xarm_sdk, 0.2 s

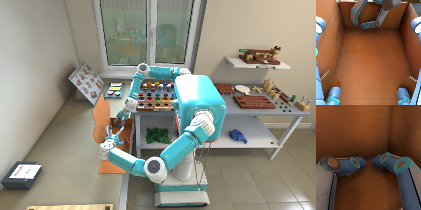R 546 -60 24, 50 0 -87, 59 -73 34, 11, tips 0 -14 122, 15 0 123, 0 10 122, -10 0 121. L 532 119 82, -4 -93 -38, -70 -25 67, 124, tips 0 69 123, 69 0 123, 0 -68 124, -70 0 123. Base. Camera 331 896 877, -7 -81 -58, -100 4 5
right.set_servo_cartesian([546.2, -59.6, 23.6, 158.4, -21.3, 47.1])
right.set_gripper_position(71)
right.move_thumb(0.0, -14.4, 121.6)
right.move_index(15.4, 0.0, 123.1)
right.move_middle(0.0, 9.6, 122.3)
right.move_ring(-10.1, 0.0, 121.2)
left.set_servo_cartesian([531.7, 118.8, 82.4, 119.4, -39.7, -22.0])
left.set_gripper_position(835)
left.move_thumb(0.0, 69.2, 122.8)
left.move_index(69.4, 0.0, 123.3)
left.move_middle(0.0, -68.0, 123.8)
left.move_ring(-70.0, 0.0, 122.9)
base.move(0.0, 0.0, 0.0)

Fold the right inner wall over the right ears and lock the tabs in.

right.set_servo_cartesian([545.0, -60.0, 6.7, 157.3, -21.1, 46.9])
right.set_gripper_position(0)
right.move_thumb(0.0, -9.5, 119.9)
right.move_index(2.9, 0.0, 117.1)
right.move_middle(1.0, -0.9, 117.0)
right.move_ring(-2.1, 0.0, 117.7)
left.set_servo_cartesian([532.1, 129.7, 81.3, 119.3, -39.6, -21.9])
left.set_gripper_position(850)
left.move_thumb(0.0, 69.8, 122.8)
left.move_index(69.3, 0.0, 123.4)
left.move_middle(0.0, -71.1, 123.0)
left.move_ring(-69.7, 0.0, 123.1)
